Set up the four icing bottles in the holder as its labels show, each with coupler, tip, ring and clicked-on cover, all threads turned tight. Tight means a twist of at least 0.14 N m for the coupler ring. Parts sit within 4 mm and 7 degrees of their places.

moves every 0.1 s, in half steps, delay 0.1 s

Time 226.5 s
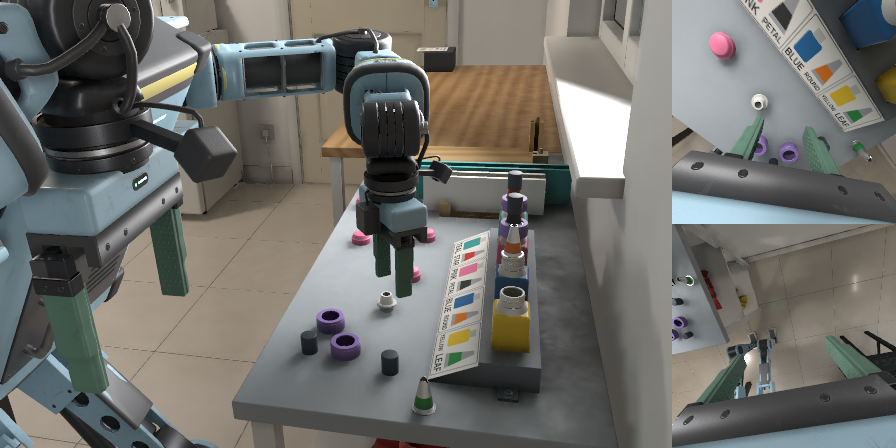C524 R462564349500600500476500403110e413538297 L514613448500600500538500408054e511550524

L419536505499464502500
L425536504501466502500
L444526504502474501500
L464516502500484500500
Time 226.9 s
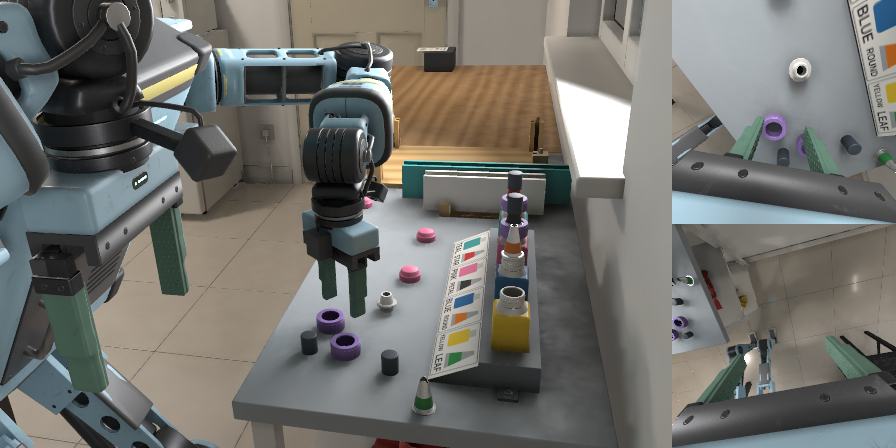C524 R462564349500600500476500403110e413538298 L497621448500600500561500420054e511556524

L483506501
L494502500499498502500
hold
hold
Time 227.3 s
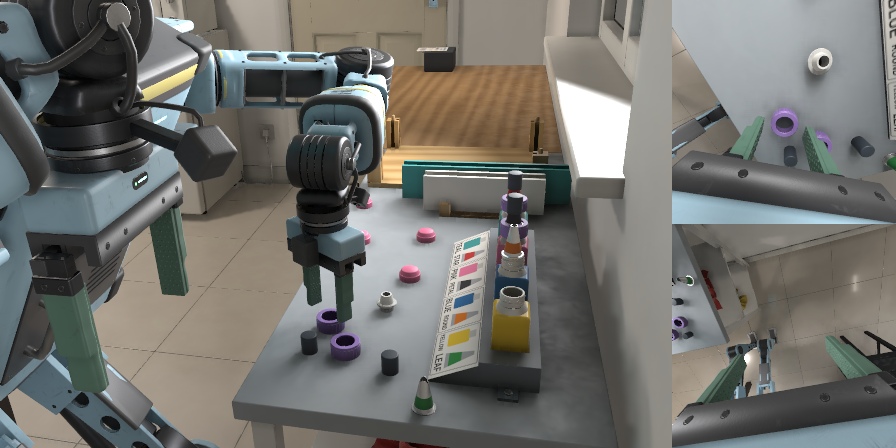C524 R462564349500600500476500403110e413538298 L493622449500600499565500424054e511558523

L500516500e501500498
L500528500
L501526498
L501518498
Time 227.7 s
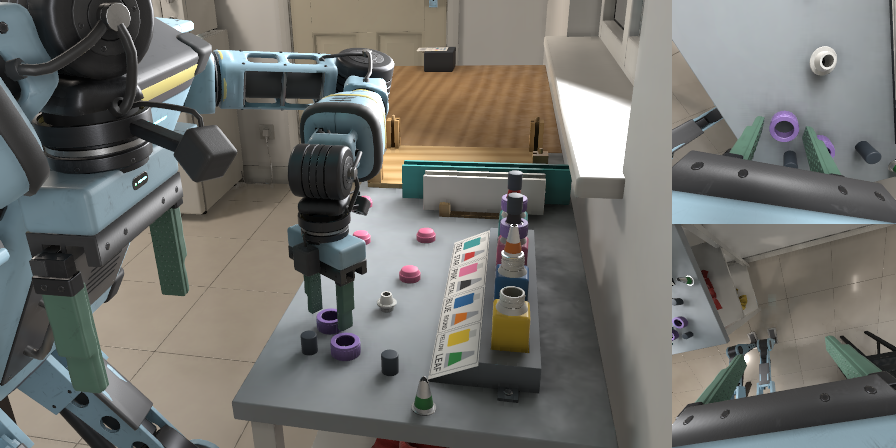C524 R462564349500600500476500403110e413538298 L493626449499600499565500424054e511558523

L500508500
hold
L500500500
L500502500500500500480
hold
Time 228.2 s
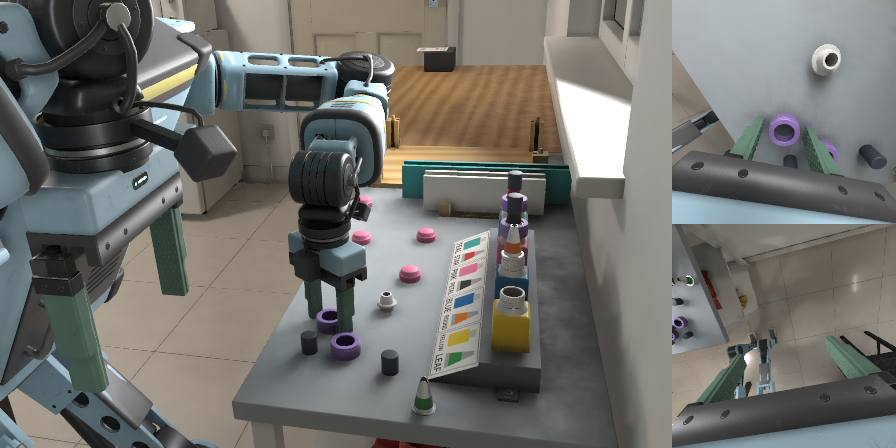C524 R462564349500600500476500403110e413538298 L493627448499600499565500424054e510560523

L500500500
hold
L500496500
L502476499500494500493
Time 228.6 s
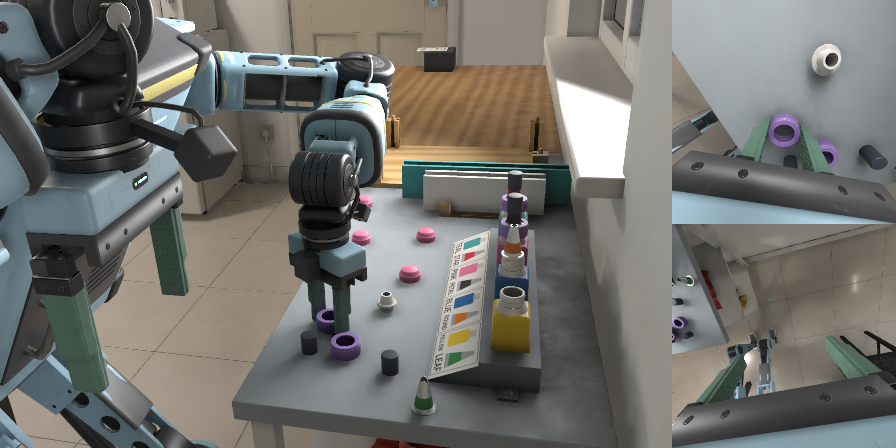C524 R462564349500600500476500403110e413538298 L493628448499600499565500424039e510560523

L508452500500486500504
L525430499500478500500
L545420497500474500500
L561420498502474501500e500450506
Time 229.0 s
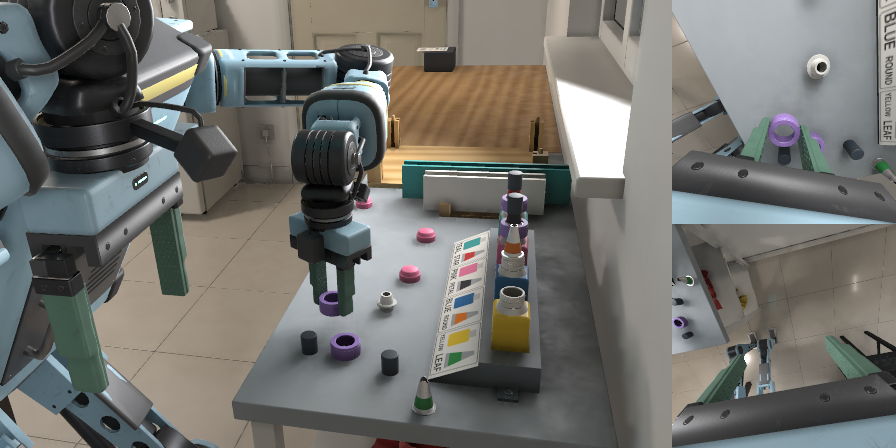C524 R462564349500600500476500403110e413538298 L496618448500600499572500430039e511555524

L570426496502474501500
L577432494500472500500
L581440495500472500500
L585442497500472500500
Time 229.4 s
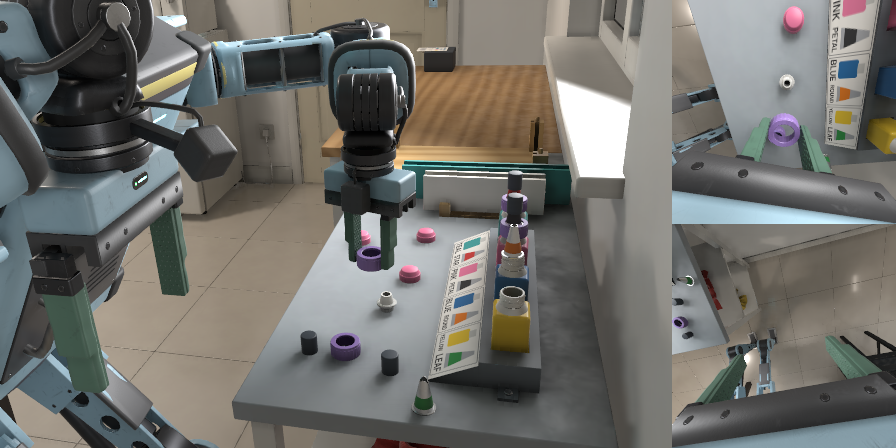C524 R462564349500600500476500403110e413538298 L511602448499600500585500447039e511546525

L585444495501472498500
L585444495501474498500e503466476
L585446495500474500500
L589452496500472500500
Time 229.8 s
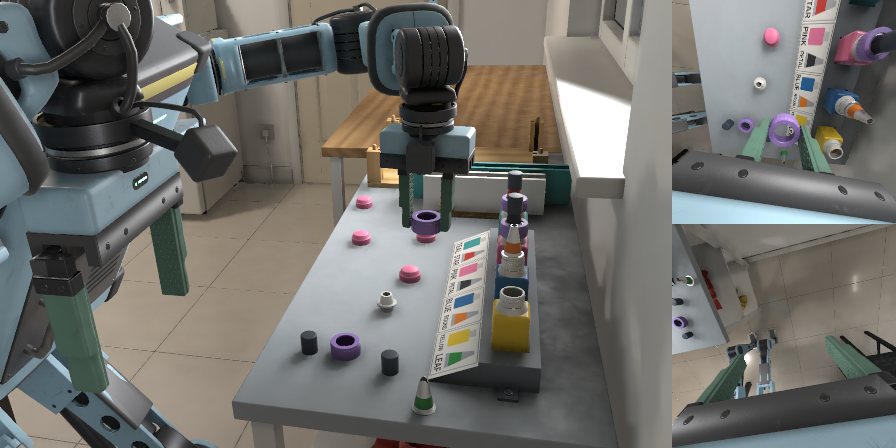C524 R462564349500600500476500403110e413538298 L530589447499600500594501465039e511540521

L591464496501472498500
L589492496501472498500
L579526495501472498500
L551562497501474498500
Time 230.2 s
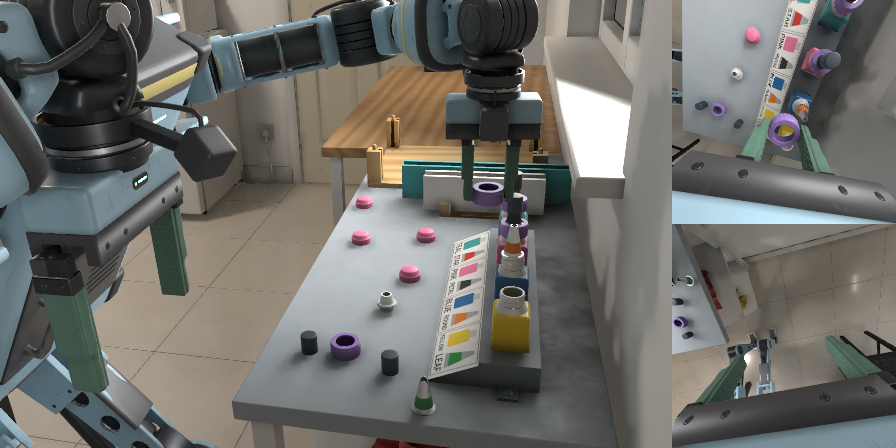C524 R462564349500600500476500403110e413538298 L549582446499600500599501486039e512537512

L521580498501476498500e504534493
L504570499501482498500e501526504
L500544500498488499500
L498522499
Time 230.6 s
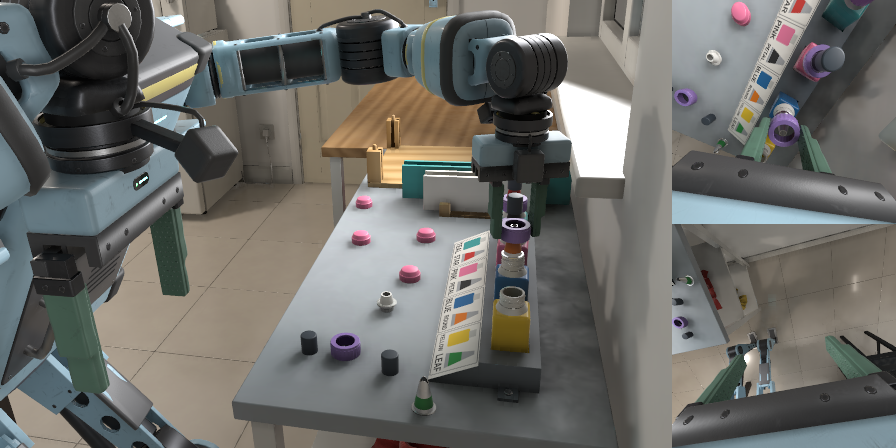C524 R462564349500600500476500403110e413538298 L556596445500600500600500504039e513543509

hold
hold
hold
L501504498
L501510496
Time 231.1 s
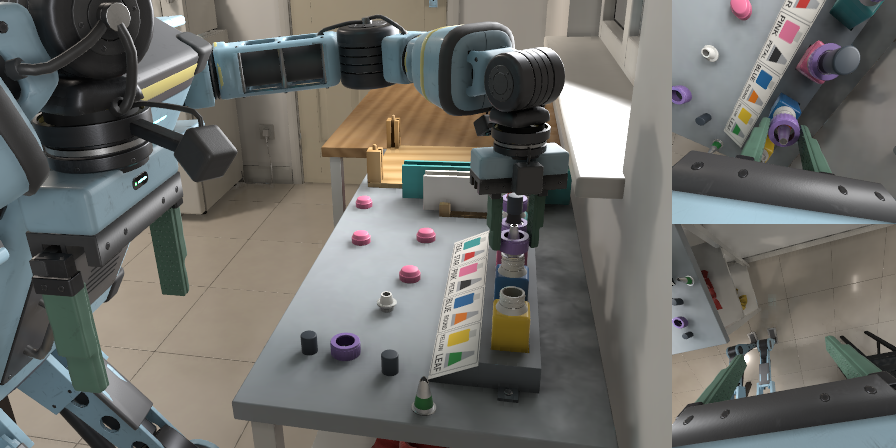C524 R462564349500600500476500403110e413538298 L556599445499600499600501506039e513545510

L501514498
L500514500
L500510500
L500506500500508500500
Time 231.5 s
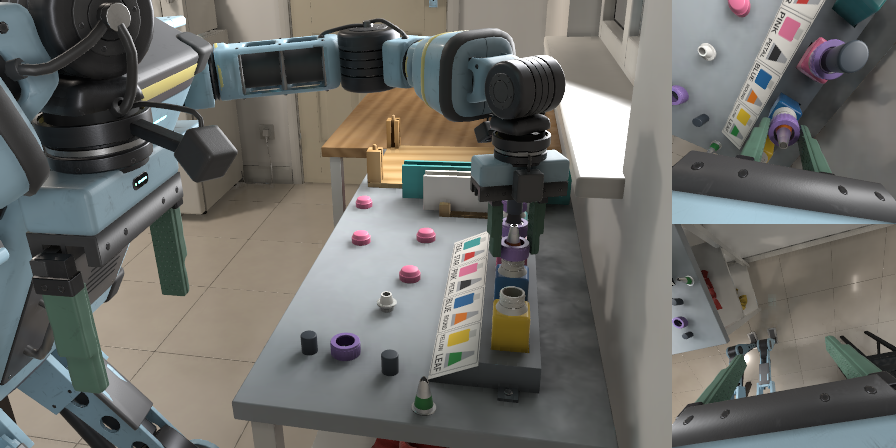C524 R462564349500600500476500403110e413538298 L556601445499600499600501506039e513546509

L500504500501544498500
L500502500501584498500
L498502499500602500500e501498498
L498502499500604500500
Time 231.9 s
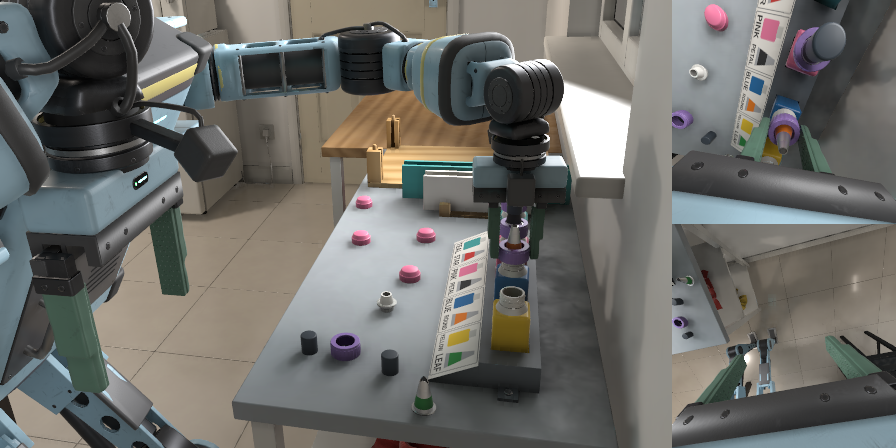C524 R462564349500600500476500403110e413538298 L556602445500600500596500474039e514547509

L498502499500606500500
L500502500500606500500e501500498
L500502500498606499500
L500502500498606499500
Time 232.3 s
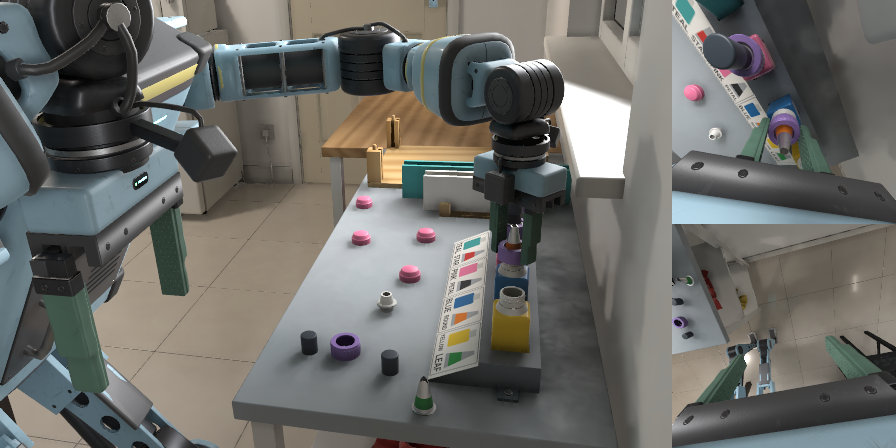C524 R462564349500600500476500403110e413538298 L556602445499600500549500413039e514547509

L500502500499606498500e499500504
L501502498499606498500
L500502500498606499500
L500502500498606499500
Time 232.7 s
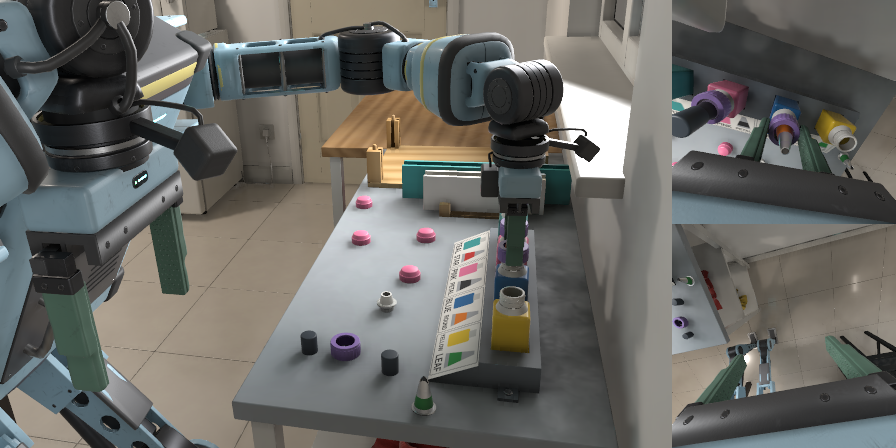C524 R462563349501600500476500403110e413538298 L556602445500600500471500404039e513547509

L500502500498606499500e502498499
L500502500500604500500
L500502500500606500500
L500502500500606500500
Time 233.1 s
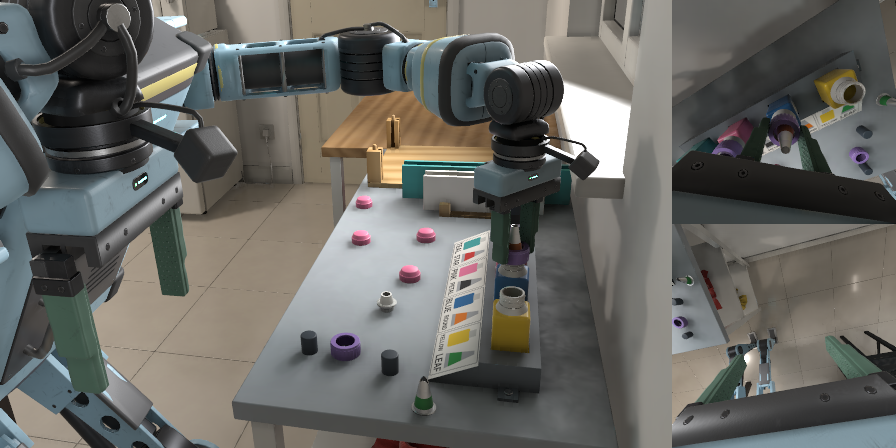C524 R462564349500600500476500403110e413538298 L556602445500600500412500453039e513547509

L500502500498604499500e499498502
L501502498498606499500
L501502498500606500500
L501502498501606498500e500500500
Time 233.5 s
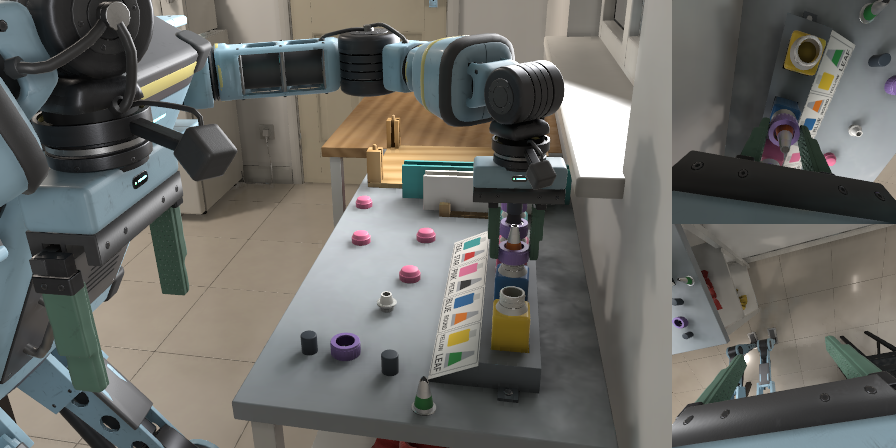C524 R462563349501600500476500403110e413538298 L556602445500600499405500531039e513548509

L501502498499606498500
L501502498498606499500
L501502498498606499500e499500502
L501502498498606499500
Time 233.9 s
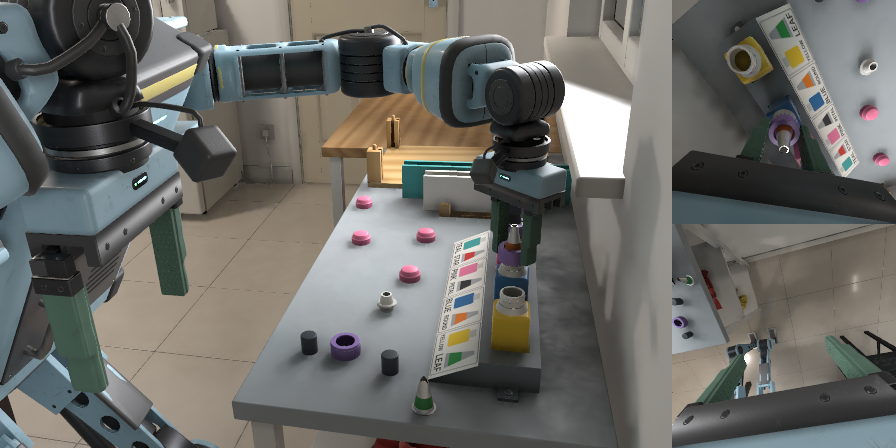C524 R462564349500600500476500403110e413538298 L556602445499600500456500590039e514548509

L501502498498606499500
L501502498498606499500e499500502
L501502498496604499500
L501502498496598499500
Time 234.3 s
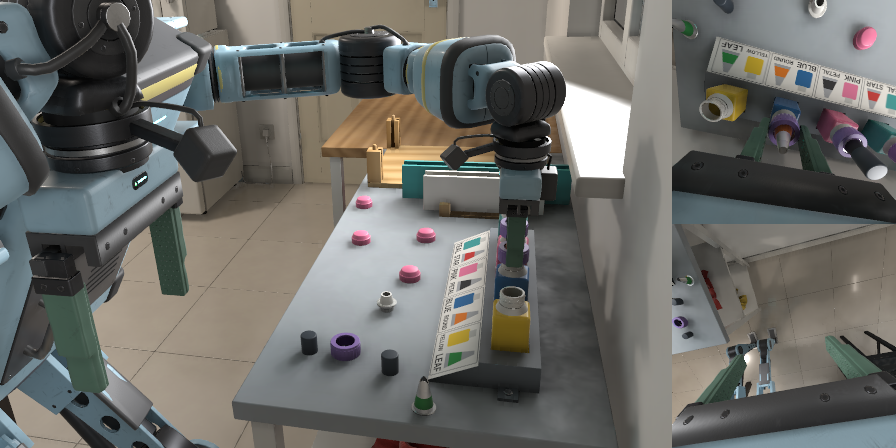C524 R462564349500600500476500403110e413538298 L556603445499600501533500594039e514548508

L499500498498562499500
hold
hold
hold
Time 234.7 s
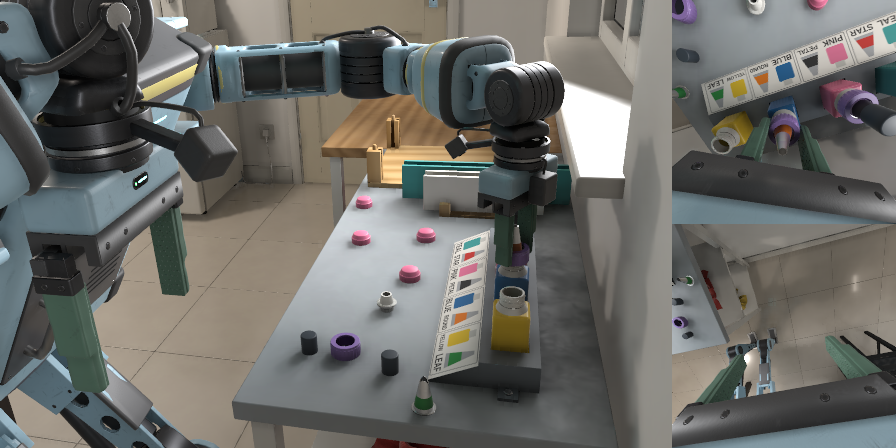C524 R462564349500600500476500403110e413538298 L556603445500600500573500569039e514548509

L501500498499500502510
L501500498499500502509
L500500500498500499500
hold
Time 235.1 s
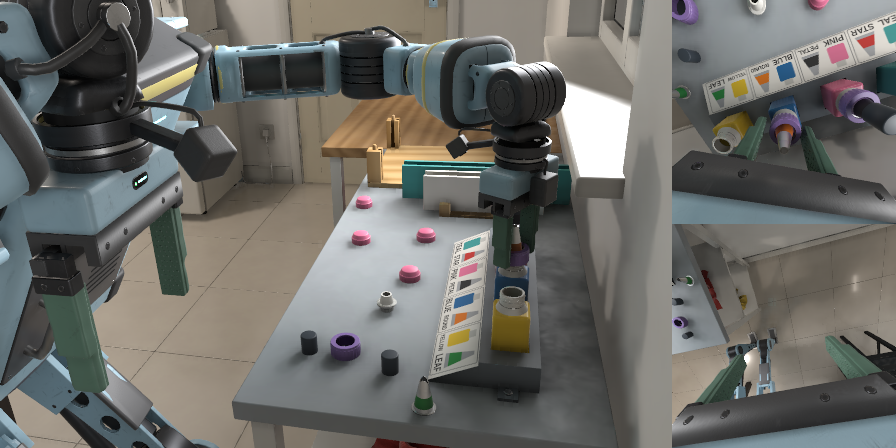C524 R462564349500600500476500403110e413538298 L556603445499600500573500569048e514549508

L501500502500476500500
L500500500500430500500e500494500
L500500500499400502500
L500500500499392502500
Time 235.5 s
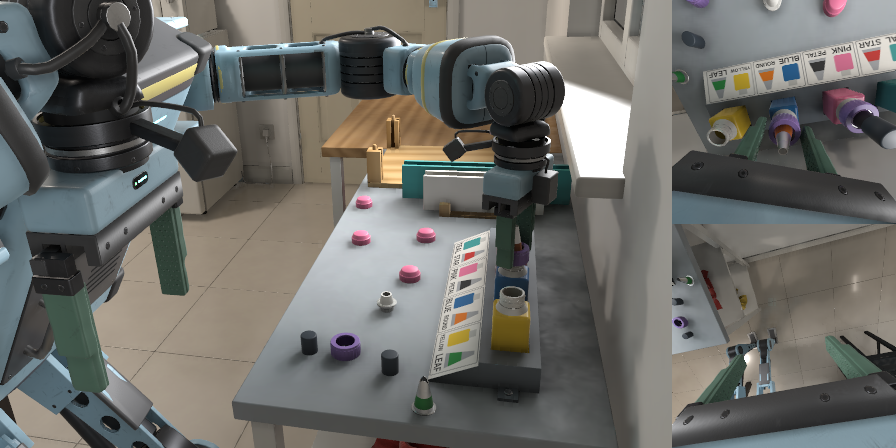C524 R462564349500600500476500403110e413538298 L556603445500600499554500584048e513548509

L500502500501390502500e501498496
L500500500502390501500
L500498500502388501500
L499500502500388500500e499496504
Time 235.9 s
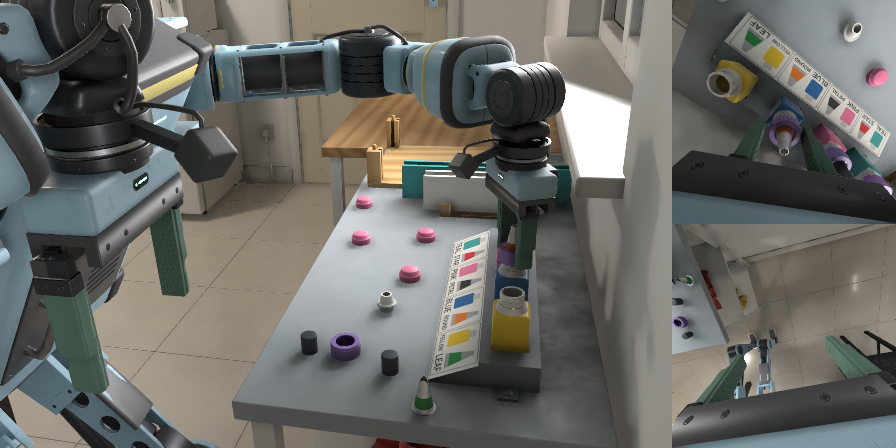C524 R462564349500600500476500403110e413538298 L556603445500600500475500597048e514548509

L500502500500390500500
L500500500499390502500
L498502499501390502500e501500498
L500500500501390502500
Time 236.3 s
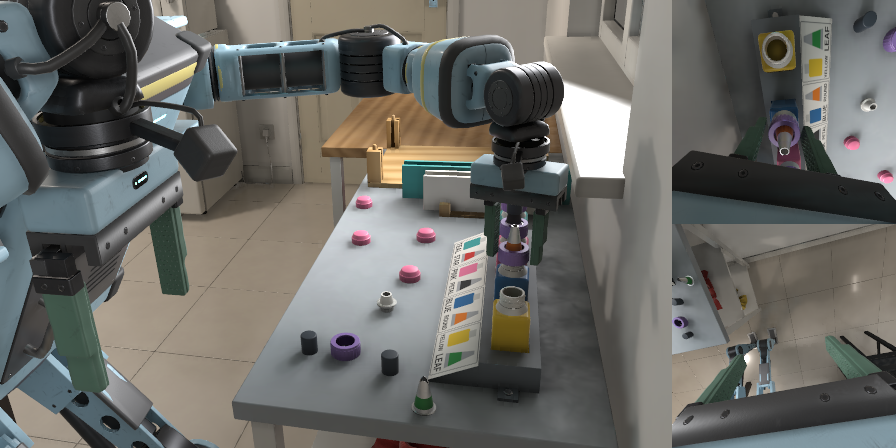C524 R462564349500600500476500403110e413538298 L556603445500600499411500546048e513548509

L500498500500390500500
L500498500500388500500e499496502
L499500502499388502500
L500500500499390502500
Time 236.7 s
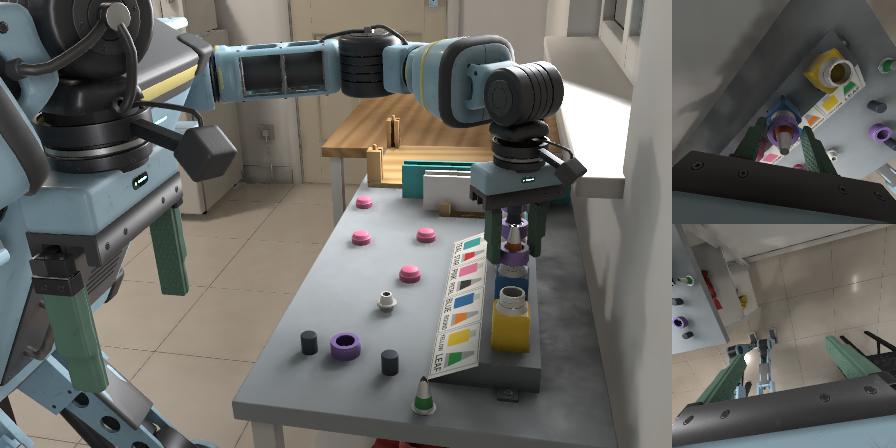C524 R462564349500600500476500403110e413538298 L556603445500600500406500465048e514548509

L500502500501390502500e501498496
L500500500502390501500
L500498500500390500500
L500500500499390502500e500498500
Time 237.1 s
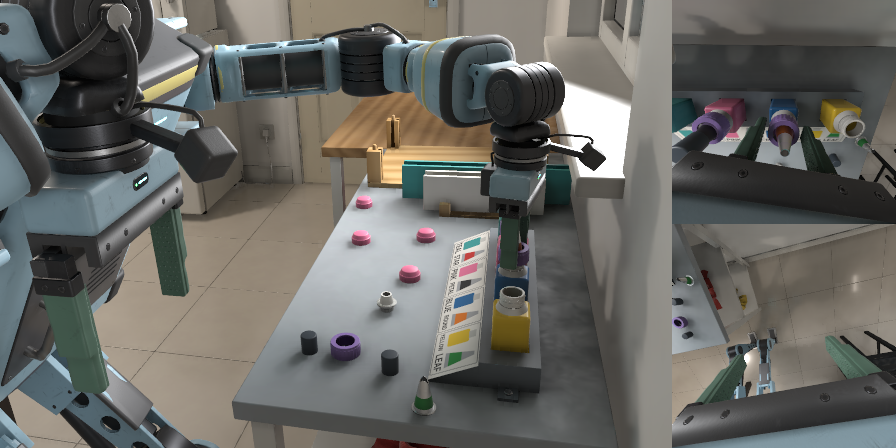C524 R462564349500600500476500403110e413539298 L556603445500600500463500407048e514547509

L500502500499390502500
L500500500500390500500
L500500500502414501500
L500500500500458500500
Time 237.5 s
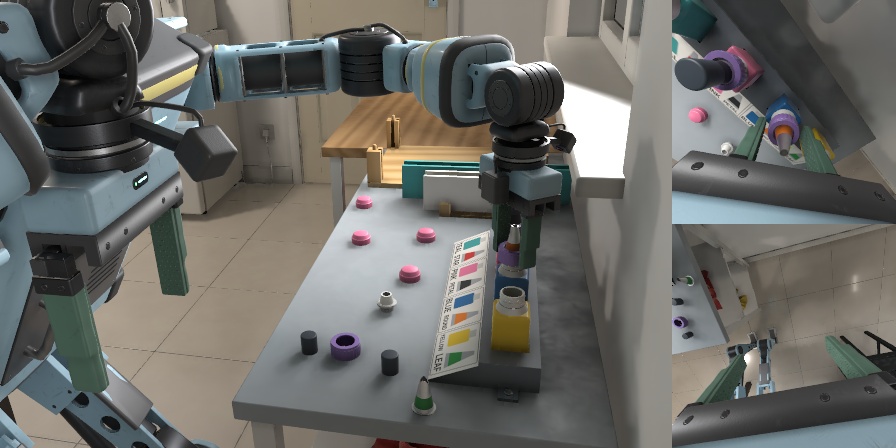C524 R462564349500600500476500403110e413538298 L556603445500600499544499410048e514548509

hold
hold
L500500500500500500486
hold
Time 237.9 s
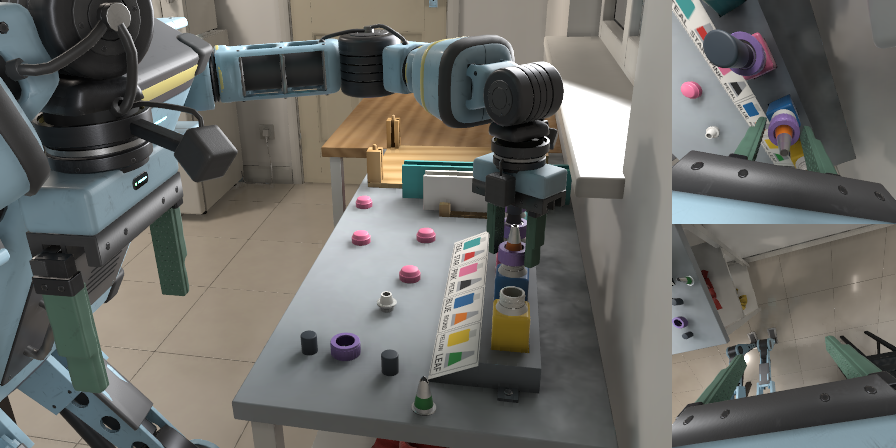C524 R462564349500600500476500403110e413538298 L556603445500600499560499420048e514548509

hold
hold
L500500500500526500500e501492496
L500500500500570500494
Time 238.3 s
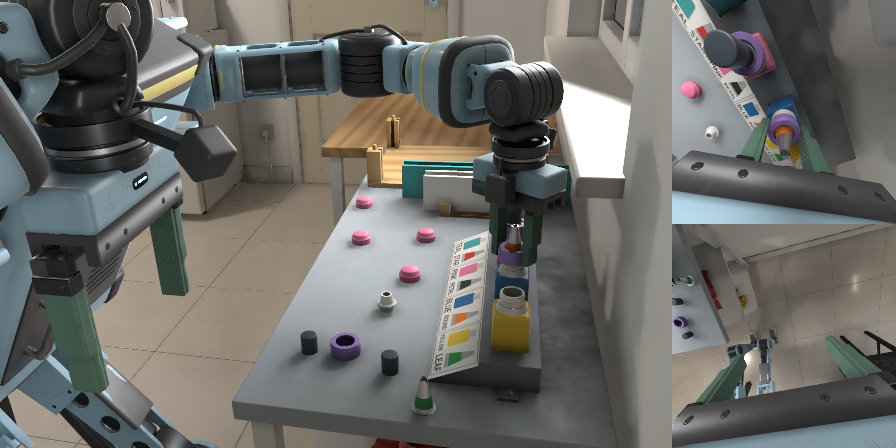C524 R462564349500600500476500403110e413538298 L556603445500600499560499420039e514548509

L500500500500600500500
L500500500500608500500e501500496
L500500500501610498500
L501500498499612498500
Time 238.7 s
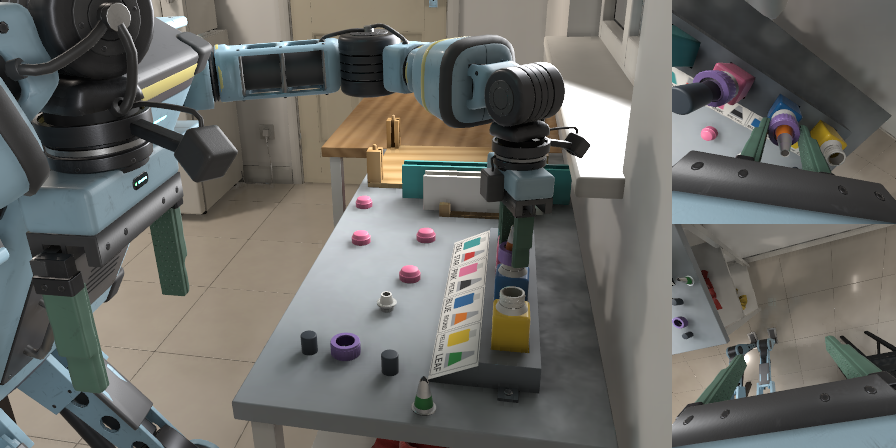C524 R462564349500600500476500403110e413538298 L556603445499600500499500400039e514547509

L501500498498612499500e500500500
L501500498498610499500
L501500498499610498500
L501500498499610498500e499498502
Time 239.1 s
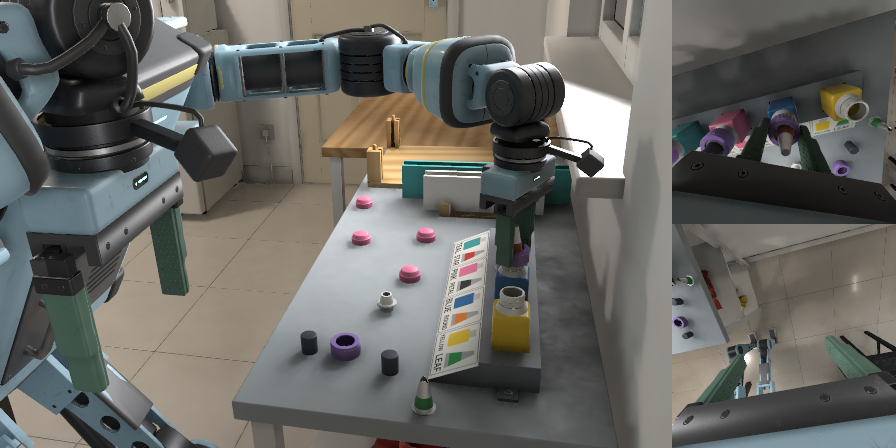C524 R462564349500600500476500403110e413538298 L556603445499600500425499434039e514548509

L500500500498610499500
L500500500500612500500
L500500500501612498500e500500500
L499500498499610498500
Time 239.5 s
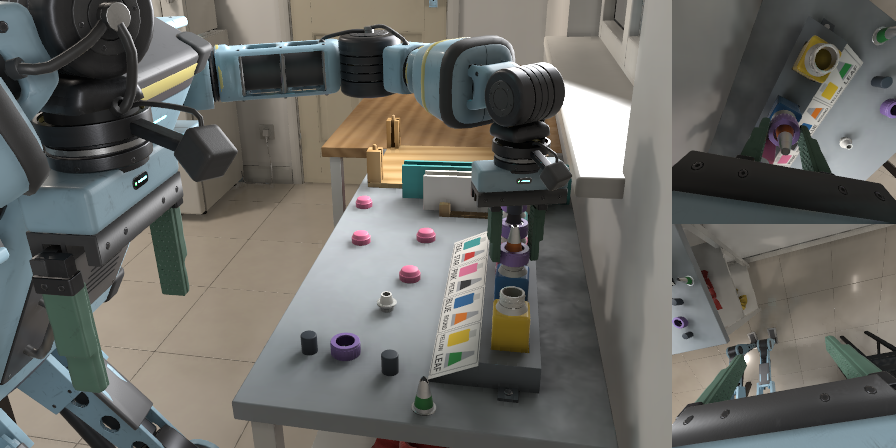C524 R462564349500600500476500403110e413538298 L556603445499600500401499511039e514548509

L500500500498610499500
L500500500498610499500e499498502
L501500498499610498500
L501500498499612498500
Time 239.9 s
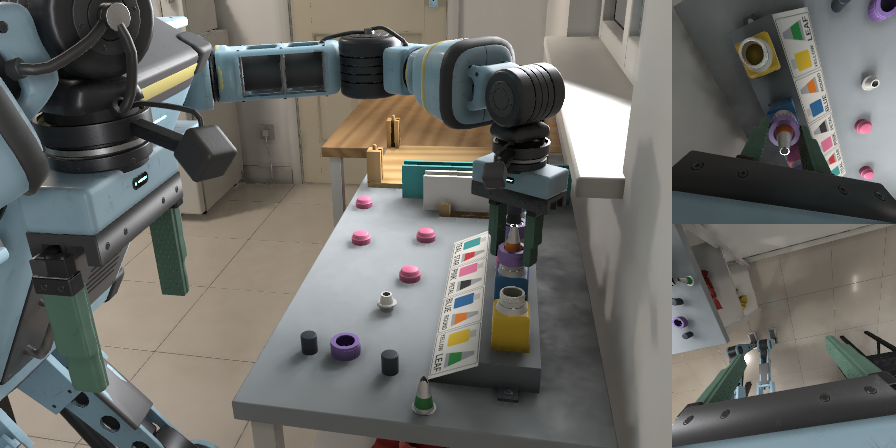C524 R462564349500600500476500403110e413538298 L556603445499600500441500581039e513548509

L501500498499612498500e499500502
L501500498498610499500
L501500498498610499500
L501500498498612499500e499498504
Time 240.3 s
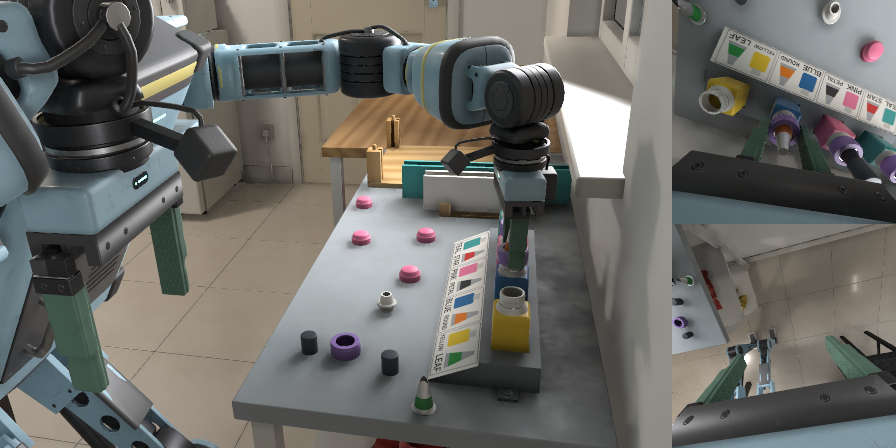C524 R462564349500600500476500403110e413538298 L556603445499600500521500598039e513548509

L498500499498586499500
L498500499498540499500
hold
hold
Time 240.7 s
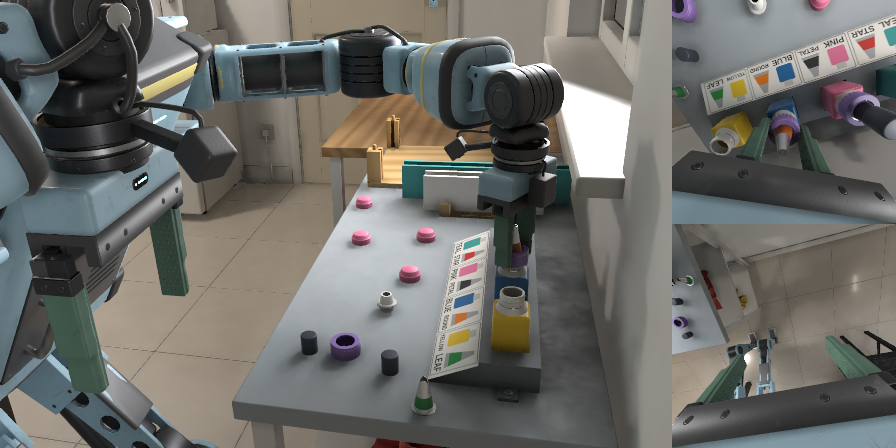C524 R462564349500600500476500403110e413538298 L556603445500600500572500569039e514548509

L500500500498500501510
L500500500499500502509
L500500500500500500500
hold
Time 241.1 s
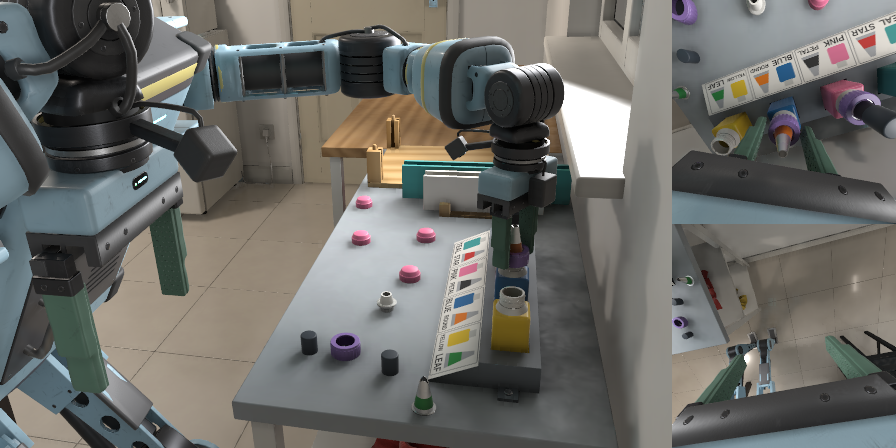C524 R462564349500600500476500403110e413538298 L556603445499600500573501569049e513548509

L502500501500492500500
L500500500500454500500
L500500500500412500500
L500500500499394502500e499496502
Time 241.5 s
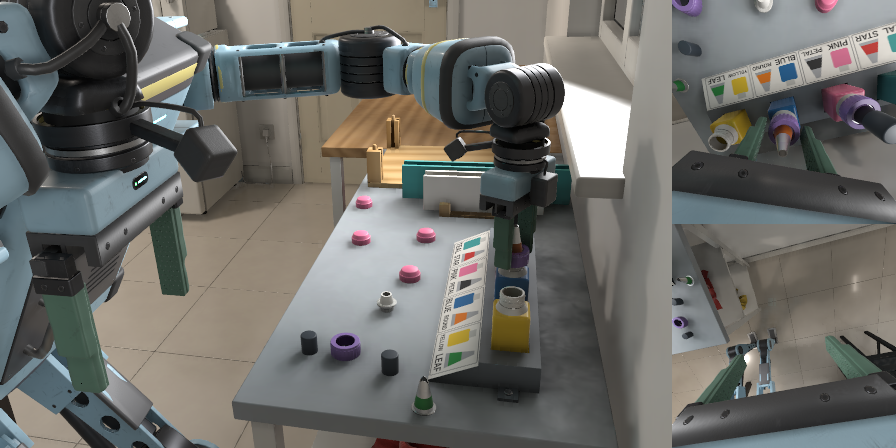C524 R462564349500600500476500403110e413538298 L556603445500600500562500579048e513548509

L500500500499390502500
L500500500502390501500
L500502500502388501500e501498498
L500500500499390502500
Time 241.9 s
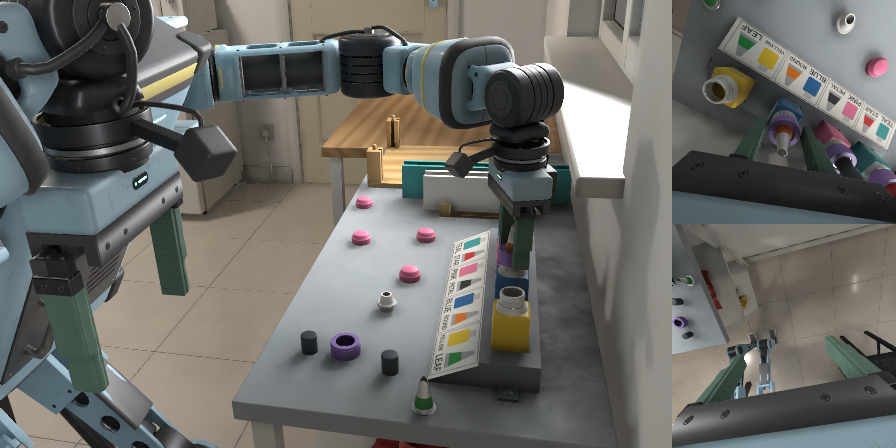C524 R462564349500600500476500403110e413538298 L556603445500600500485500599048e513548509

L500498500499390502500
L500500500502390501500e498498501
L500502500502388501500
L500500500500388500500
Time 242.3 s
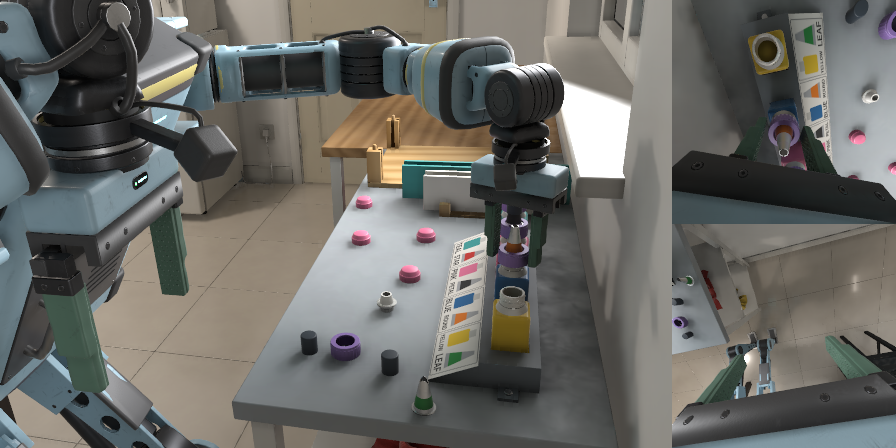C524 R462564349500600500476500403110e413538298 L556603445500600500417500555048e513548509

L500500500499390502500e499498502
L500500500499390502500
L500500500501390502500
L500500500501390502500e501496498
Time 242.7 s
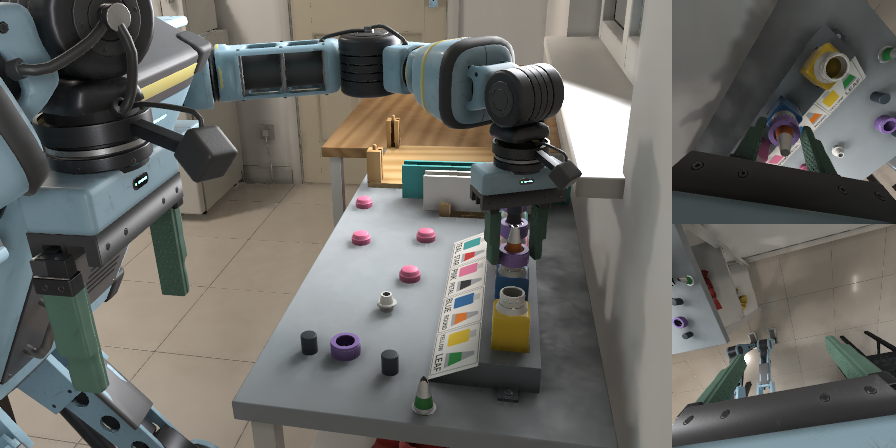C524 R462564349500600500476500403110e413538298 L556603445500600499403500474048e513548509

L500500500500388500500
L500500500500390500500
L500498500499390502500
L500500500501390502500e498496499
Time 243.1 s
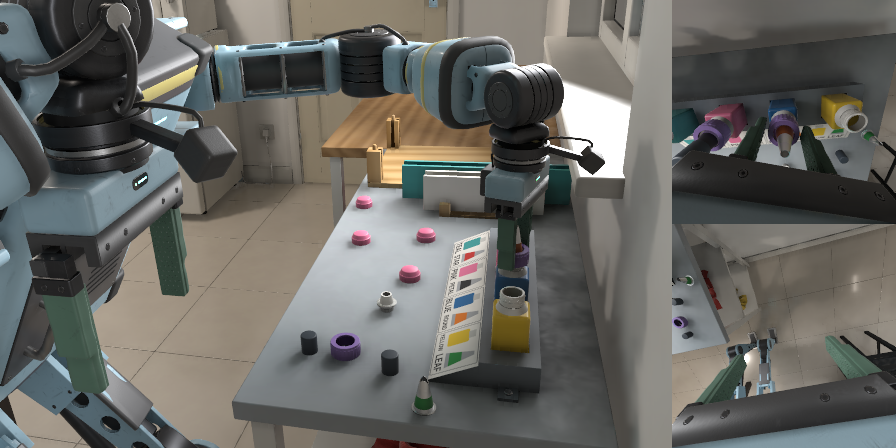C524 R462564349500600500476500403110e413539298 L556603445500600499454499411048e514548509

L500500500502390501500
L500500500500390500500
L500502500500396500500e499498502
L500500500500434500500
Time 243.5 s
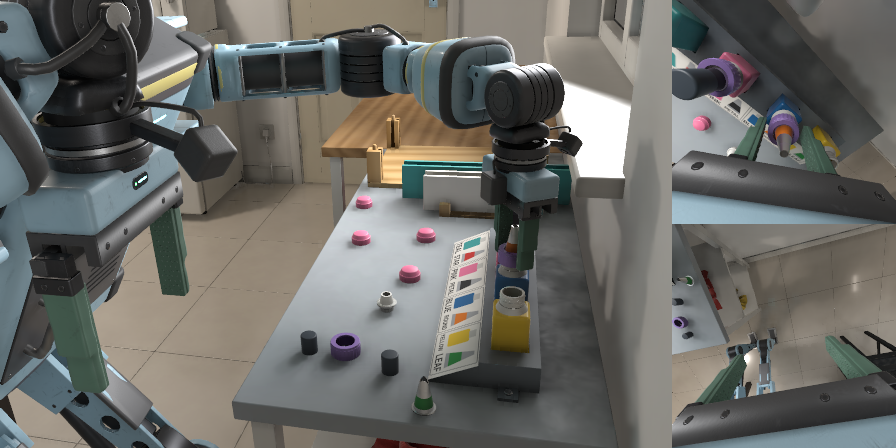C524 R462564349500600500476500403110e413538298 L556603445500600500534500406048e513548509

hold
hold
L500500500500500500486
hold
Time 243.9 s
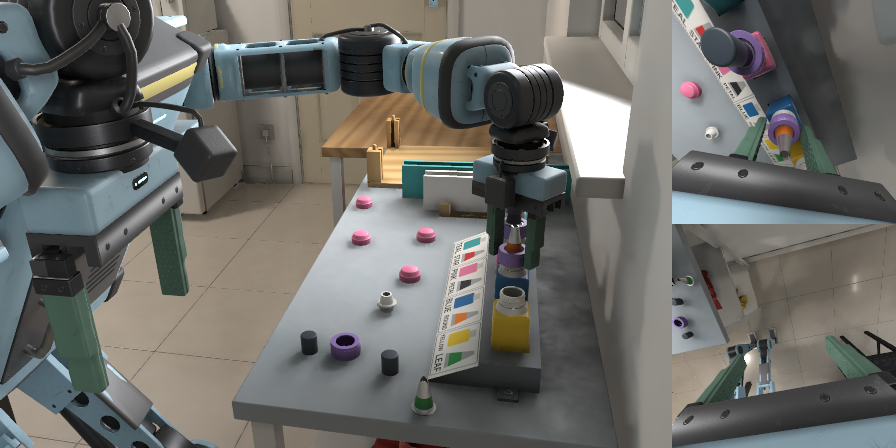C524 R462564349500600500476500403110e413538298 L556603445500600500560500420048e513547509

hold
hold
L500500500500508500500
L500500500500548500495
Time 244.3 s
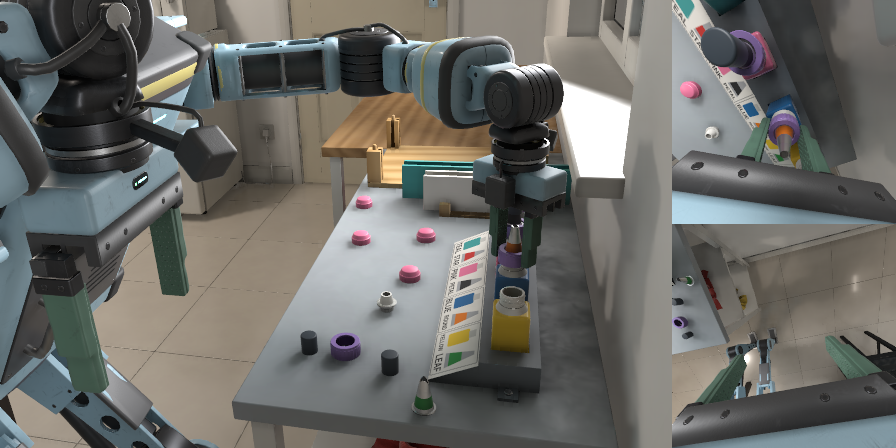C524 R462564349500600500476500403110e413538298 L556603445500600500560500420038e513547509

L500500500500588500500
L500500500500606500500e500498500
L500500500498610499500
L500500500498610499500
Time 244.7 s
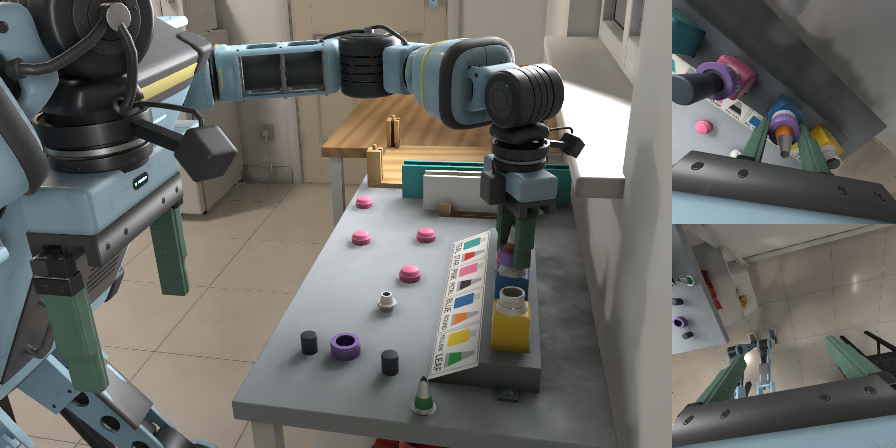C524 R462564349500600500476500403110e413538298 L556603445500600500510500400038e514548509

L501500498499610498500e500498500
L501500498499610498500
L501500498498612499500
L501500498498612499500e499500502
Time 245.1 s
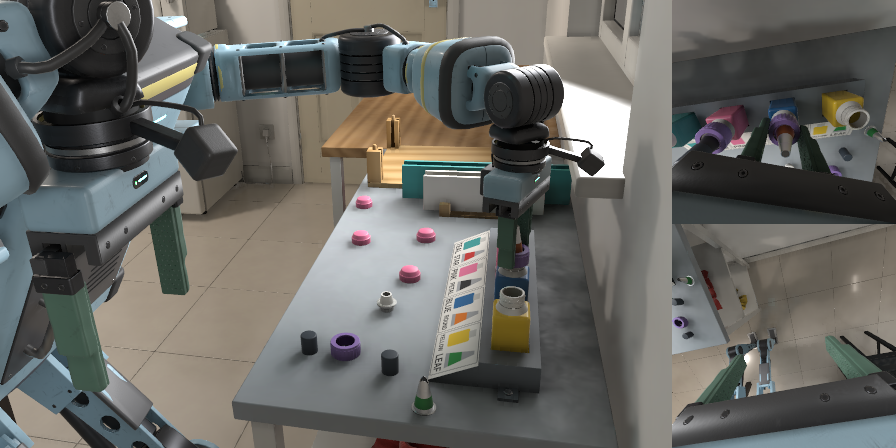C524 R462563349501600500476500403110e413538298 L556603445500600500433500426038e513548509

L499500498498612499500
L499500498498610499500
L501500498501610498500e501500498
L500500500499610498500
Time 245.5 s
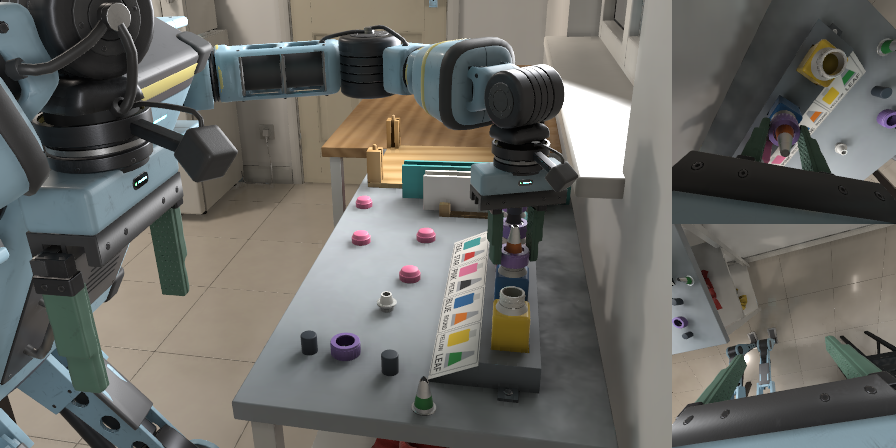C524 R462564349500600500476500403110e413538298 L556604445499600500400499501038e513548509

L498500499498612499500
L500500500498612499500e499498502
L501500498500610500500
L501500498501610498500
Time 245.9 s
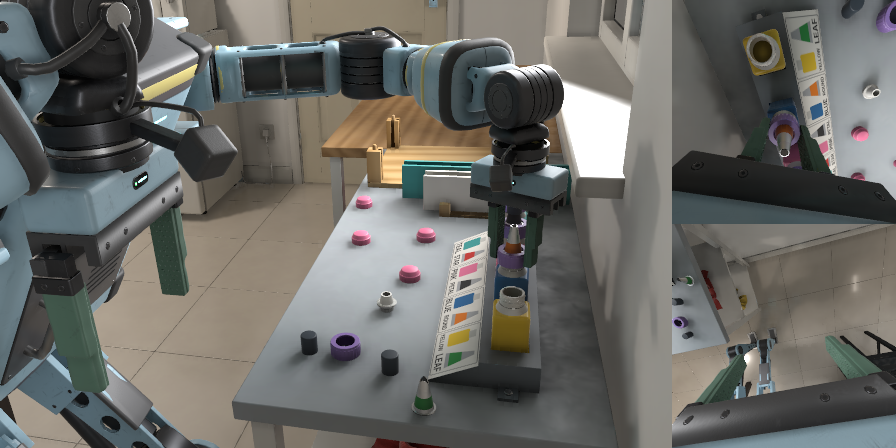C524 R462564349500600500476500403110e413538298 L556604445499600500434500575038e513548509

L501500498499610498500e499500504
L500500500498610499500
L500500500498612499500
L501500498498612499500e499498502
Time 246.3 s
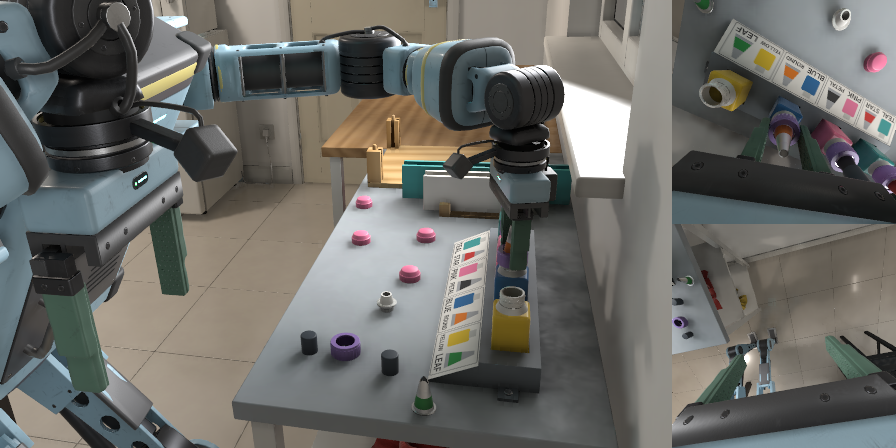C524 R462564349500600500476500403110e413538298 L556604445500600500510500599038e513548509

L501500498498604499500
L501500498498564499500
L501500498498522499500
hold
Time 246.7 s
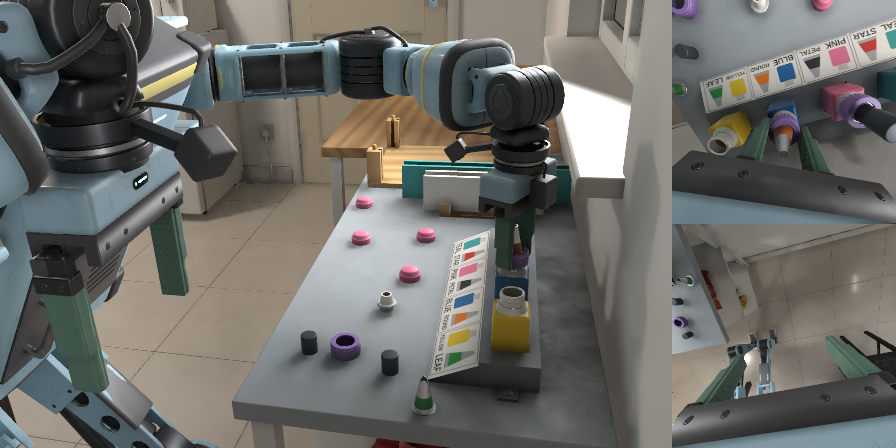C524 R462564349500600500476500403110e413538298 L556604445500600501572500570038e514548509

L498500499
hold
hold
L500500500498500501510
